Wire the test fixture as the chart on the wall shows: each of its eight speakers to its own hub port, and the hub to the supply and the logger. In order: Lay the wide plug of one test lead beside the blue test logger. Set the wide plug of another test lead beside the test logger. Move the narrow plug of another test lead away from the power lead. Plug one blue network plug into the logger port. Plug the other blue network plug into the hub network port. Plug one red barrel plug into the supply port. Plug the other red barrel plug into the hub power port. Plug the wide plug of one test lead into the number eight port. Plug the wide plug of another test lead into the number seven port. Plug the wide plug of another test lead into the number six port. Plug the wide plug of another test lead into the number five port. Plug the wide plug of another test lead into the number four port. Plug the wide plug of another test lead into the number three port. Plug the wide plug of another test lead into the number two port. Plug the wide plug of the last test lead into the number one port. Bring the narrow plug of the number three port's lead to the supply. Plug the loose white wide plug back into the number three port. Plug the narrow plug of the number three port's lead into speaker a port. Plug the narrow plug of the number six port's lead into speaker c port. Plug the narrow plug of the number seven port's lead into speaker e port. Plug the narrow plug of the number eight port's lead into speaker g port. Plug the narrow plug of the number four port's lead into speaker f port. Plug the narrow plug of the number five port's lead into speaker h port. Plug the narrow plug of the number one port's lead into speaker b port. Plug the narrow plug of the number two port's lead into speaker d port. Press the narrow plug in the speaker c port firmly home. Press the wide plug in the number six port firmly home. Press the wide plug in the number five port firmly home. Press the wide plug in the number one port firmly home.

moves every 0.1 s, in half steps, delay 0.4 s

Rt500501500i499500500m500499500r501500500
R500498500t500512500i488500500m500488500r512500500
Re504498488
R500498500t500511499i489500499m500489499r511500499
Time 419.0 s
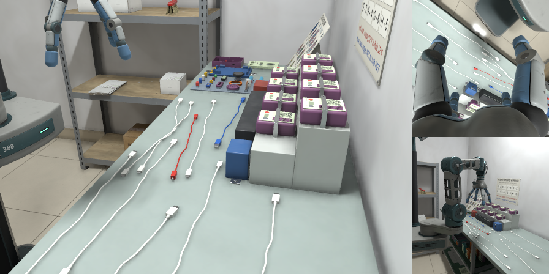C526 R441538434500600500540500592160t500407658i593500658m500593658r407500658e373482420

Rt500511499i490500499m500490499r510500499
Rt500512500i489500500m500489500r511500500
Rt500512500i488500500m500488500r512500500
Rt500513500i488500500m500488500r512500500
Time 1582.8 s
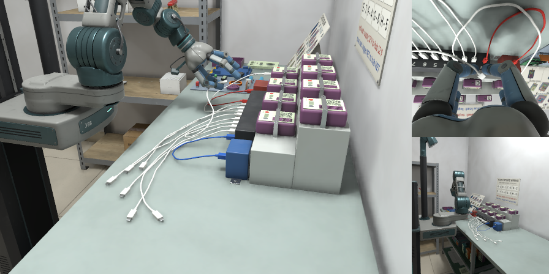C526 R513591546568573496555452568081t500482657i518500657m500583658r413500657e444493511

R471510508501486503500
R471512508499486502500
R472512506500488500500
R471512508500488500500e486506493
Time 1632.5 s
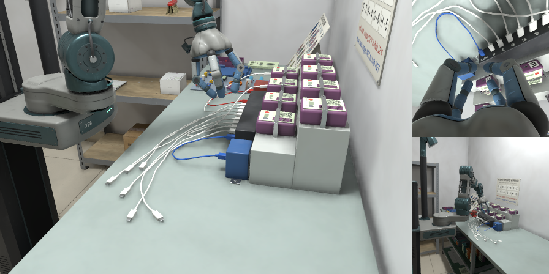C526 R508577477523594474597475495033t500477658i522500658m500530658r466500658e434483469

R445500409497530501500
R446502412497530501500
R444502411497530501500
R444502411496530500500
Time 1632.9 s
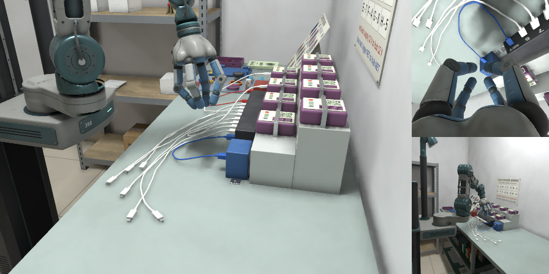C526 R498578460519593468594473477027t500477658i522500658m500524658r475500658e427483463

R446500412496530500500e470500476
R446500412497530501500e473500475
R444504411498530499500e478500482
R450512418496528498500
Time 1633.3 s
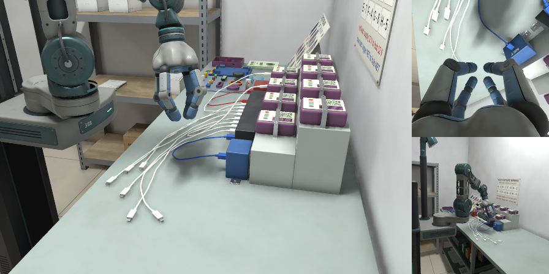C526 R486578441511592464587473458026t500477658i522500658m500523658r477500658e418483458

R454524427496526500500
R461548435497524501500e523502481
R468568448497520501500e539508473
R474578458497518501500
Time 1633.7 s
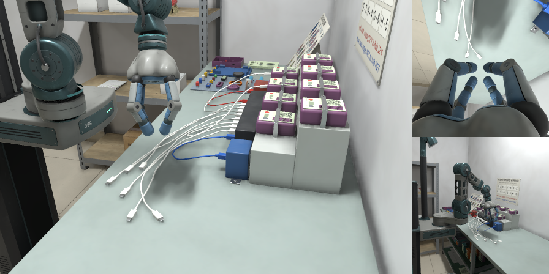C526 R474578422503592460575472440026t500477658i522500658m500523658r477500658e412483453

R481578468498516499500
R487562478498510499500
R489540486498506499500
R495518493
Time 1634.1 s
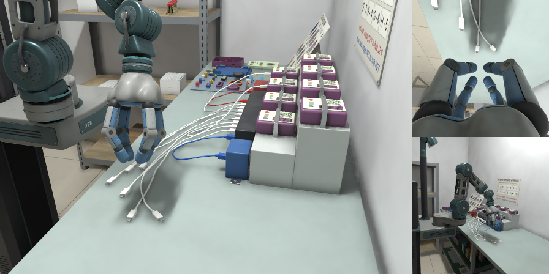C526 R464590406494591458562471427026t500478658i522500658m500523658r477500658e420484448

hold
R500500500
hold
hold
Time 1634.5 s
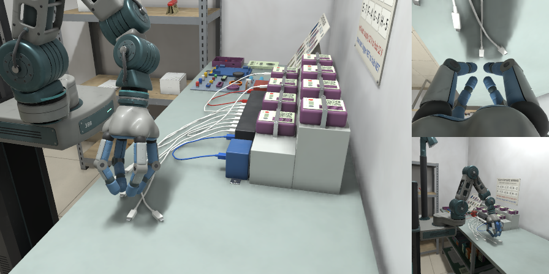C526 R461601402491590458557470423026t500478658i522500658m500523658r477500658e427487446

R502506501501500503500
R503514504502500505500
R507524504504500506500
R507532504503500508500
